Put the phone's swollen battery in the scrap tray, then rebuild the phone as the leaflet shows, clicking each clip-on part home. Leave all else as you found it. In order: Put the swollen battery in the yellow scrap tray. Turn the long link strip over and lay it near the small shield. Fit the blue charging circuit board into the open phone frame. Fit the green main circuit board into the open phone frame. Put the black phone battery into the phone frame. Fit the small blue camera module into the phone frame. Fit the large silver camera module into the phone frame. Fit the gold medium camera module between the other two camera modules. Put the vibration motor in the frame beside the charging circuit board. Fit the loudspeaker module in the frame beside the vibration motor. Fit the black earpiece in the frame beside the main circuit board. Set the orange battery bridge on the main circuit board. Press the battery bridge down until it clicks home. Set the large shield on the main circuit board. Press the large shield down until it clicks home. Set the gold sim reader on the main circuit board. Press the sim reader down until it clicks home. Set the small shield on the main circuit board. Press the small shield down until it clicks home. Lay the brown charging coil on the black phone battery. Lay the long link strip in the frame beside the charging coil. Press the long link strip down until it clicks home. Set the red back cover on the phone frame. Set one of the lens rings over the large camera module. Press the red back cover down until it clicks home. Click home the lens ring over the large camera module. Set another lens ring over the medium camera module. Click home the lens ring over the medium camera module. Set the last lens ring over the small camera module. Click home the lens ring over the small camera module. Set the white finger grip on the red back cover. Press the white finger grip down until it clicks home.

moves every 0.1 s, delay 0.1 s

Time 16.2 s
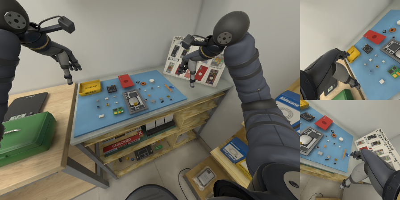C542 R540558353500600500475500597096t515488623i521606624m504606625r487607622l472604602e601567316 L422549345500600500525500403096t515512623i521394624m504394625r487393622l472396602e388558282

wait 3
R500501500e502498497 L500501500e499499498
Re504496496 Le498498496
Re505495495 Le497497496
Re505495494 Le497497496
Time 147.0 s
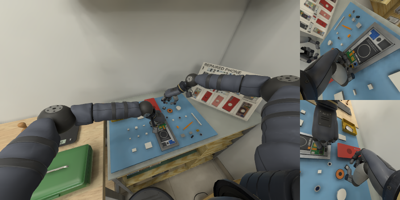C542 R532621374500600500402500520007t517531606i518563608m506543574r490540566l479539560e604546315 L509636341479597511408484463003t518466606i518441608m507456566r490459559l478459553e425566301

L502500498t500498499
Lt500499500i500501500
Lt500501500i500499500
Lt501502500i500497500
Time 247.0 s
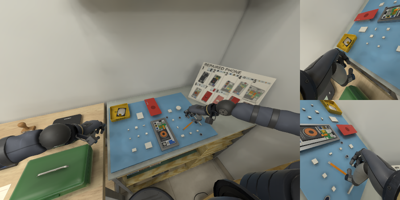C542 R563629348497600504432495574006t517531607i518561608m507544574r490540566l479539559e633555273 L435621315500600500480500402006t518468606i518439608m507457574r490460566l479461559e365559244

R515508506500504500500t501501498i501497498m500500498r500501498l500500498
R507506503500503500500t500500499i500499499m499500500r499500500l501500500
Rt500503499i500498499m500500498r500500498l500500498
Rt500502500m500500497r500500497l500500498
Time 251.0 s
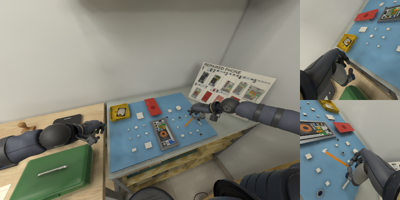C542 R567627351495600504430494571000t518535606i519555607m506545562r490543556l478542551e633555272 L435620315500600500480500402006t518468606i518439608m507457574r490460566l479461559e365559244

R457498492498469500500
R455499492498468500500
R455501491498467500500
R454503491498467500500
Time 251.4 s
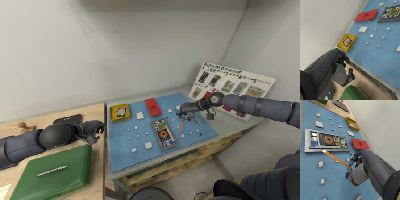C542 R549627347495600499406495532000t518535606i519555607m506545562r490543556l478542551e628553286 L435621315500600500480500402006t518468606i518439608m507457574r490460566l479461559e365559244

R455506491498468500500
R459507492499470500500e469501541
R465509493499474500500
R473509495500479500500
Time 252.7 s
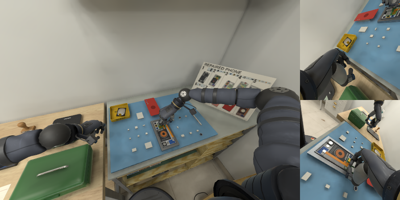C542 R524633341499600495406497466000t518535606i519555607m506545562r490543556l478542551e606557314 L435620315500600500480500402006t518468606i518439608m507457574r490460566l479461559e365559244

R501506500501500499500
R500504500
R500503500t500504498i500497499
Rt500501500i500499500
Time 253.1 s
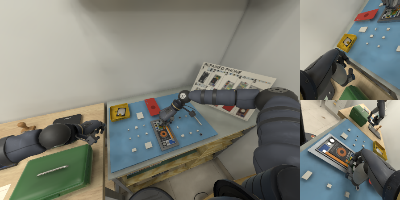C542 R524636341500600497406499466000t518535606i519555607m506545562r490543556l478542551e605557314 L435620315500600500480500402006t518468606i518439608m507457574r490460566l479461559e365559244

Rt500499501i500501500
Rt500497500i500502499
Rt500496501i500503500
Rt500496501
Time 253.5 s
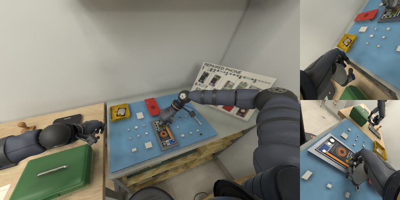C542 R524636341500600497406499466000t518535606i519556607m506545562r490543556l478542551e605557314 L435620315500600500480500402006t518468606i518439608m507457574r490460566l479461559e365559244

R500500500t500497501
R500498500i500501500
R500495500
R500492500i499502500m500499502r500499502l500499501
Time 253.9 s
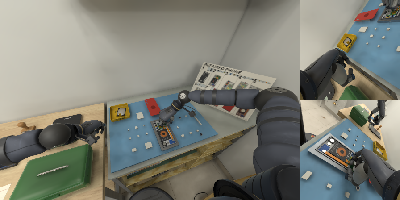C542 R524636341500600497406499466004t518533606i519558608m506545562r490543556l478542551e606557314 L435620315500600500480500402006t518468606i518439608m507457574r490460566l479461559e365559244

R500490499500502500500t500504500i500496500m500498512r500498510l501497509
R500491498501510499500t500505500r500498510e508490494
R501492497501519498500e511487491
R503493495501525497500t500503500i501495500e512486488
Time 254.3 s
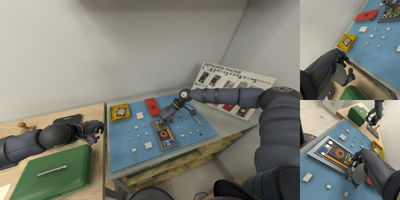C542 R524633341501600497404500472000t518534607i519556608m507543572r490540564l479539558e607555312 L435620315500600500480500402006t518468606i518439608m507457574r490460566l479461559e365559244

R504494494501528496500t500502500
R504495493500530496500t500502500
R504496492500530497500t500503500e511494488
R504498492500530497500t500504500i500499500e510502489
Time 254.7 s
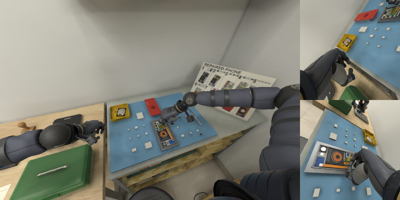C542 R526631339505600498400505506000t518537607i519552608m507543574r490540566l479539560e612549307 L435621315500600500480500402006t518468606i518439608m507457574r490460566l479461559e365559244

R505498492499530496500t500505500
R505498493499530496500t500501499i500498499
R505499493499530496500t500502498i500496498m500500498r500500498l500501498
R504500493498530497500m500500497r500500497
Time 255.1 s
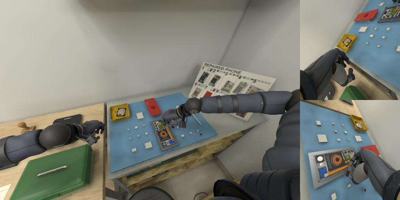C542 R528629335509599493416511553000t518540607i519552608m507543574r490540566l479539560e616550304 L435621315500600500480500402006t518468606i518439608m507457574r490460566l479461559e365559244

R504501493498530497500m500500497r500500497l501500497
R504501493498528497500m500500497r500500497l500500498
R504502494497524498500m500500497r500501498l500501498e494502508
R504502496498519498500r500501498e494499507
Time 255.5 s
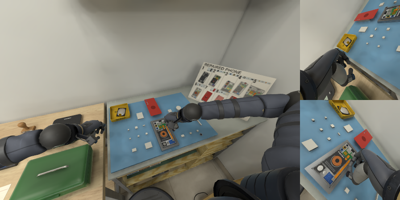C542 R530630332509599487447516583000t517540606i519551608m507543571r490540563l479539557e615553305 L435621315500600500480500402006t518468606i518439608m507457574r490460566l479461559e365559244

R503502497498514498500
R501501498499509499500i500498499
R500501499499505500500l501500499
hold
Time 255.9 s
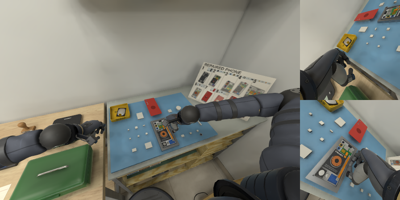C542 R531630330507598482467519592000t517540606i519551608m507543569r490541561l478540555e613553307 L435621315500600500480500402006t518468606i518439608m507457574r490460566l479461559e365559244

Rt500502499i500499499
hold
hold
R497503498
R495507497501500500500i501498499
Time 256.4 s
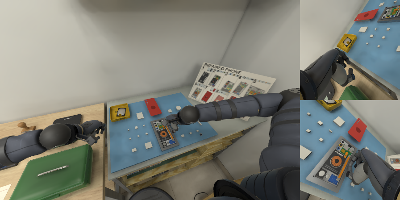C542 R531631330506598482469520593000t517540606i519551608m507543569r490541561l479540555e613553307 L435621315500600500480500402006t518468606i518439608m507457574r490460566l479461559e365559244

R496508498
R498507499
R499506500
R500506500
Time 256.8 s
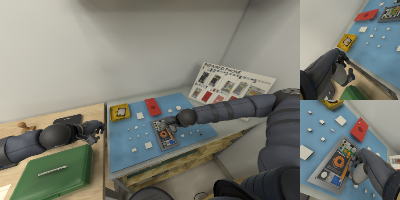C542 R530634329507598482469519593000t517540606i520551608m507543569r490541561l479540555e611555309 L435621315500600500480500402006t518468606i518439608m507457574r490460566l479461559e365559244

R500505500
R500503500
R500502500
R500503500
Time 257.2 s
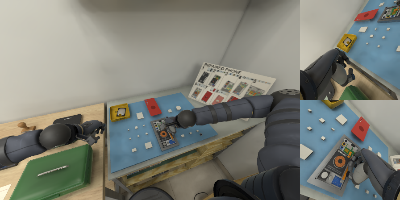C542 R530636329506598482469519593000t517540606i520551608m507543569r490541561l479540555e611556309 L435621315500600500480500402006t518468606i518439608m507457574r490460566l479461559e365559244

R500506499
R500509499i500499499
R501512499
R501514498t501502499
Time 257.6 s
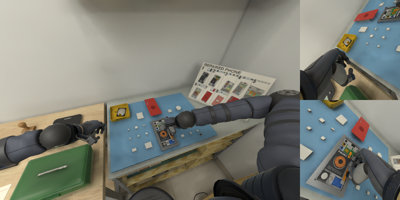C542 R529637330506599484468517593000t517539606i520550606m507543569r490541561l479540555e610556310 L435621315500600500480500402006t518468606i518439608m507457574r490460566l479461559e365559245

R502515498
Rt500502499i500501501
R502510498t500502499i500502501
R502505497
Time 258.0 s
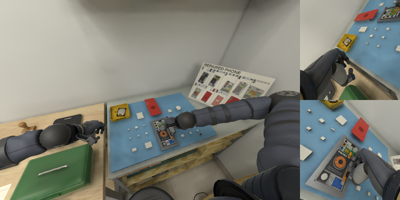C542 R529637331505599485468516594000t517538606i520549606m507543569r490541561l479540555e611557310 L435621315500600500480500402006t518468606i518439608m507457574r490460566l479461559e365559245

R502499498
R501493499e501491501
R502487500
R503483500t500502499i500499499
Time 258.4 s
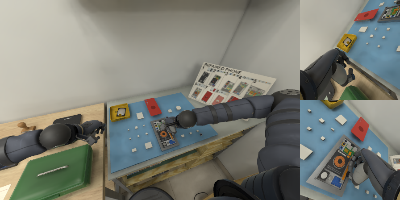C542 R530636329506598483469518593000t517539606i520551607m507543569r490541561l479540555e611556309 L435621315500600500480500402006t518468606i518439608m507457574r490460566l479461559e365559244

R505484500t500504498i500497498m500501498r500501498l500500499
R506486502t500502499i500499499m500500497r500501497l500500498
R505491502t500501500i500499500m500501498r500501498l500500499
R503495501r499500500
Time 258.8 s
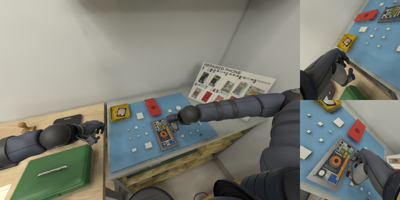C542 R532629330506598482469519593000t517540605i520551607m507544566r490542559l479540553e614553307 L435621315500600500480500402006t518468606i518439608m507457574r490460566l479461559e365559244

Rm500500501r500499501l500500501
Rr500499502
hold
Rm500500501
R499499501500499500500l501500501
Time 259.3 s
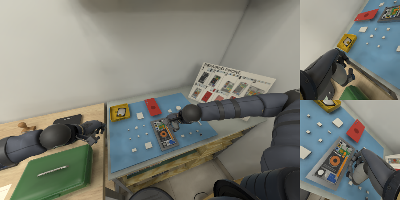C542 R532628330506598482469519593000t517539606i520551607m507544567r490541560l478540554e614552306 L435621315500600500480500402006t518468606i518439608m507457574r490460566l479461559e365559244

R497493506501493501500
R493487512502486501500
R487485521502478501500t501502499
R483486529502472502500
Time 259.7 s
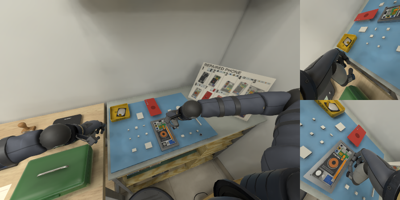C542 R530624334508599485455517588000t517539606i520551607m507544568r490541561l479540555e615551305 L435621315500600500480500402006t518468606i518439608m507457574r490460566l479461559e365559244

R481489534503470503500i500498499e489491510
R481492535503470503500e484491514
R481494535503470503500
R480495535502469504500
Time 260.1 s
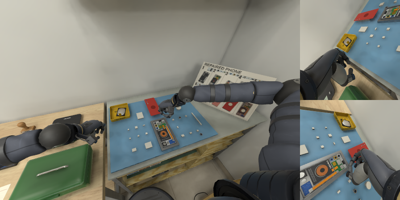C542 R522619348510599492421512560000t517539606i519551607m507544568r490541561l479540555e610546310 L435620315500600500480500402006t518468606i518439608m507457574r490460566l479461559e365559244

R481498535502469504500
R481499535502470504500
R481500535501470504500
R480501535501469504500
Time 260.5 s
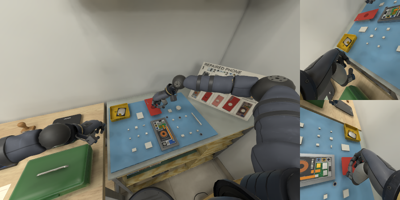C542 R513618364506600498402507520000t517539606i519551607m507544568r490541561l479540555e599549318 L435620315500600500480500402006t518468606i518439608m507457574r490460566l479461559e365559244

R482502533500471504500
R484503529500475504500
R488504522500480503500
R492505516500486502500e466507510
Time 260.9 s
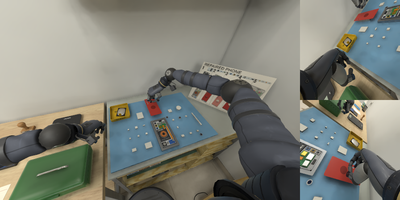C542 R505619377501600499402501480000t517539606i519551607m507544568r490541561l479540555e582558327 L435620315500600500480500402006t518468606i518439608m507457574r490460566l479461559e365559244

R496503510501491501500
R498502505501495501500
hold
hold
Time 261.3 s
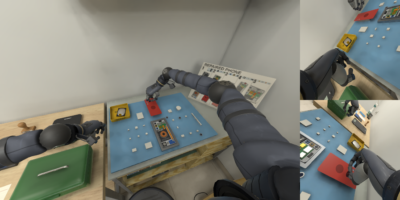C542 R503621381499600499405499468000t517539606i519551607m507544568r490541561l479540555e571561330 L435621315500600500480500402006t518468606i518439608m507457574r490460566l479461559e365559244

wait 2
R500500500i500499500
Rt500498504i500502504m499500504
Rt501483515i498520517m499499521r500500501
Rt497465519i499539519m498523548r500500502l500500501
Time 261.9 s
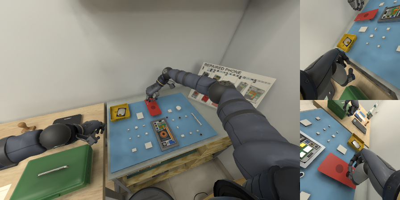C542 R503621381499600499405499468000t517538608i519553610m506543570r490541561l479540555e571561330 L435621315500600500480500402006t518468606i518439608m507457574r490460566l479461559e365559244

Rt497456513i501547511m498549552r500499504l500500502
Rt498465503i505535500m501554534r500499505
Ri506517497m502537510r500499503l500500502
Rt500492498m502520500r500500502l500500502
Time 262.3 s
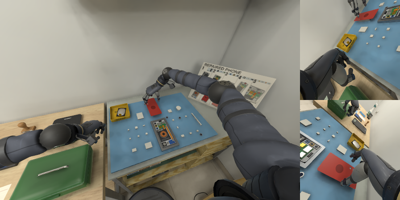C542 R503621381499600499405499468089t515493624i521603625m505591626r490540565l479540557e571561330 L435621315500600500480500402006t518468606i518439608m507457574r490460566l479461559e365559244

Rm501512499
Rm500508500l500499501
hold
hold
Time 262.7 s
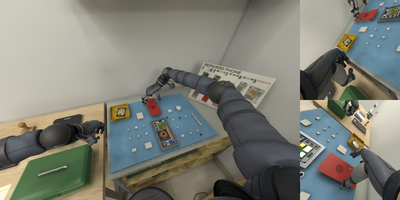C542 R503621381499600499405499468096t515488623i524606624m507606625r490540566l478540559e571561330 L435621315500600500480500402006t518468606i518439608m507457574r490460566l479461559e365559244

R500502500t500503501i500499500m500499500l501500501
R501513500t500505501i500495501m500495500
R502523500
R502518500t500505501i500497501m500499500r500500499
R500507500t500501500m500498500
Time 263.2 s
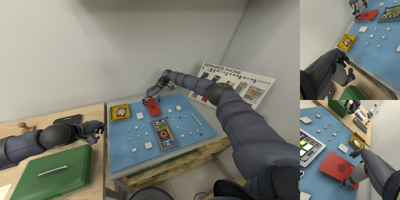C542 R504626381499600499405499468095t515492624i524601625m506603625r490540566l479539560e570564330 L435621315500600500480500402006t518468606i518439608m507457574r490460566l479461559e365559244

R500506500
R500511499t500499500
R500510500
R500506500
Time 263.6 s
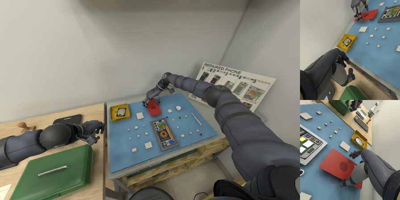C542 R504630381499600499405499468093t515493624i524601626m506601625r490540566l479539560e570566330 L435621315500600500480500402006t518468606i518439608m507457574r490460566l479461559e365559244

R500503500
hold
hold
Rt500504500i500497500m500495500
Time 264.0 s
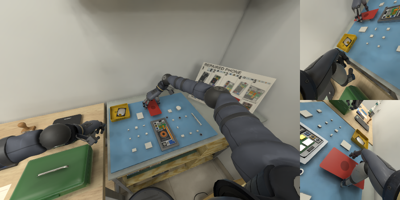C542 R504632381499600499405499468093t515493624i524601626m506601625r490540566l479539560e569567330 L435621315500600500480500402006t518468606i518439608m507457574r490460566l479461559e365559244

Rt500505500i500496500
R500500500t500505500m500495500
Rt500504500i500497499m500495500
Rt500505500i500497499m500495500
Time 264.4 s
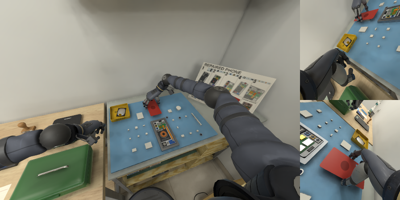C542 R504632381499600499405499468083t515498624i524597626m506596625r490540566l479540560e569567329 L435621315500600500480500402006t518468606i518439608m507457574r490460566l479461559e365559244

Rt500505500i500496500m500495500
Rt500499500i500494500m500500501
Rt500503500i500497500m500498500
Rt500508501i500497500m500497500r500500498l500500498
Rt500510501r500500497
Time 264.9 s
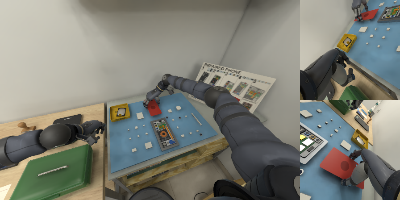C542 R504632381499600499405499468080t515498624i524592625m506594626r490540566l479539560e569567329 L435621315500600500480500402006t518468606i518439608m507457574r490460566l479461559e365559244

Ri500497501m500497500l500500497
Rm500496500r500500497
Ri500496501r500500497l500500498
R500496500l500500498
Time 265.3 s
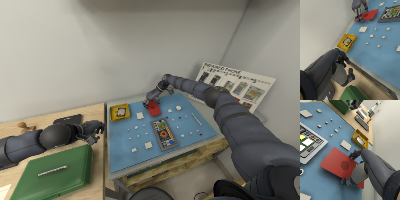C542 R504632381499600499405499468078t515500624i524593625m506593625r490540563l479540557e569567329 L435621315500600500480500402006t518468606i518439608m507457574r490460566l479461559e365559244

R500493500
R500489500i499496500r500501499l500501498
R500486499
R500485500e503490501
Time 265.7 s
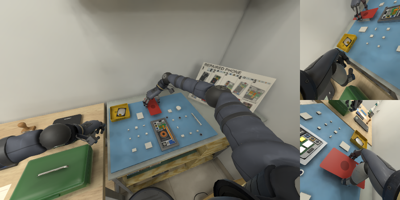C542 R504629381499600499405499468078t515500624i524593625m506593625r490540560l478540554e570566330 L435621315500600500480500402006t518468606i518439608m507457574r490460566l479461559e365559244

R501488500t501507501r499501499e503491500
R501492500e502494500
R500495500
hold
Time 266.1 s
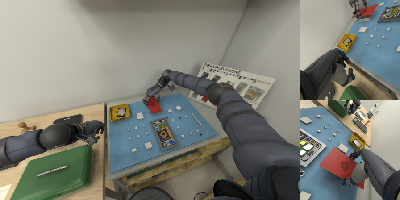C542 R504625381499600499405499468078t515500625i523593625m506593625r490541559l478541554e571563330 L435621315500600500480500402006t518468606i518439608m507457574r490460566l479461559e365559244

R500499500
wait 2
R504496486
R509493470
R516494453e550491484
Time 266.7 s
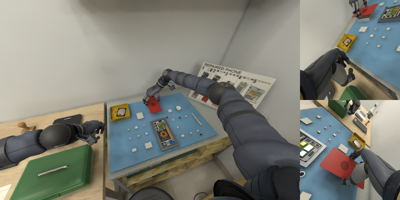C542 R504624380499600499405499468078t515500625i523593625m506593625r490541559l478541554e574562329 L435621315500600500480500402006t518468606i518439608m507457574r490460566l479461559e365559244

R519496441499500500500e551490480
R520500436e549492476
R519504437498499500500e544496474
R517509442e537499475
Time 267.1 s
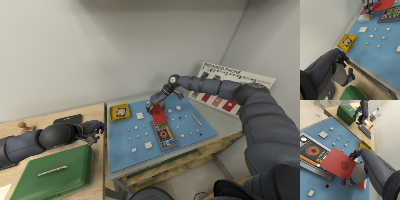C542 R512622356499600499405499468078t516500625i523593625m506593625r490541559l478541554e595558321 L435620315500600500480500402006t518468606i518439608m507457574r490460566l479461559e365559244

R515511449t499507500i500496500
R512513461
R508513473498500500500
R504510485
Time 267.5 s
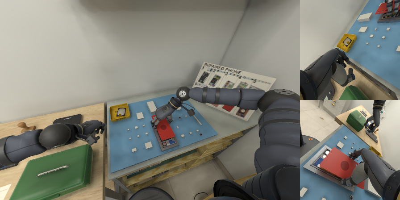C542 R518626336500600498405499468078t515500624i523593625m506593625r490541559l478541554e608558311 L435620315500600500480500402006t518468606i518439608m507457574r490460566l479461559e365559244

R502507494
R501504498
hold
hold
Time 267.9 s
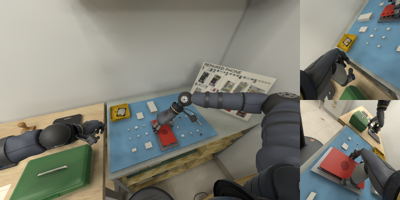C542 R520629330499600497405498468078t515499624i524593625m506593625r490541559l478541554e610559310 L435620315500600500480500402006t518468606i518439608m507457574r490460566l479461559e365559244

hold
R501502500501500502500
R501504500501501504500
R501505500
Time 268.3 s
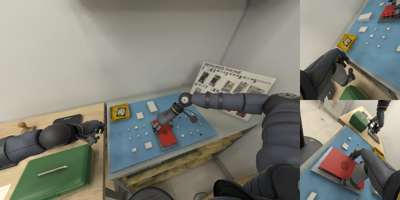C542 R520630330498600497405498468078t515499624i524593625m506593625r490541559l478541554e610559309 L435620315500600500480500402006t518468606i518439608m507457574r490460566l479461559e365559244

R501505500t501508501i500497501
R500505500
Rt501506501i500498501m500497500
Rt500502500i500499500m500499500
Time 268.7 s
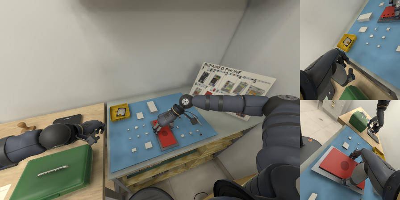C542 R520632330496600497405495469078t515499624i524593625m506593625r490541559l478541554e611561308 L435620315500600500480500402006t518468606i518439608m507457574r490460566l479461559e365559244

R500500500t499499500i500501499m500501500
Rt499498500i500502499m500502500
Rt499497500i500504500m500504500
Rt500496500i500505500m500505500
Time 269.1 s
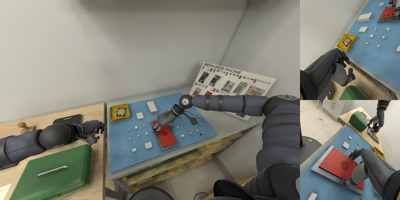C542 R520632330496600498405495469082t514497624i524594625m506594625r490541559l478541554e611561309 L435620315500600500480500402006t518468606i518439608m507457574r490460566l479461559e365559244

R500500500t500494500i500508500m500507500r500500502l500499502
Rl500499504
Ri500503500
Rt501500500r500500502l501499504
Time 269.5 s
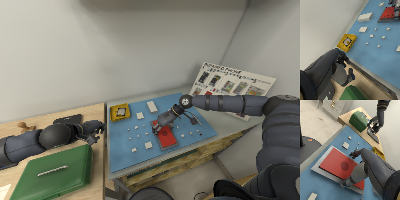C542 R520633330496600498405495469096t514491624i524603625m506601625r490541561l478540556e611561309 L435620315500600500480500402006t518468606i518439608m507457574r490460566l479461559e365559244

Rm500501500r500500502
R500497500
R500493500r500500502
R500488502r500500502
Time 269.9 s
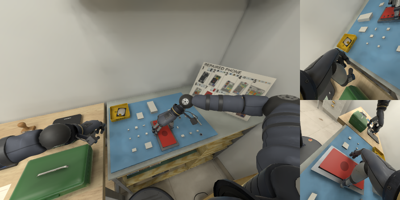C542 R520632330496600498405495469096t515491624i524603625m506602625r490541563l479539559e611561308 L435620315500600500480500402006t518468606i518439608m507457574r490460566l479461559e365559244

R499485503
R498485504e499491502
R498487505r500499501
R499491505
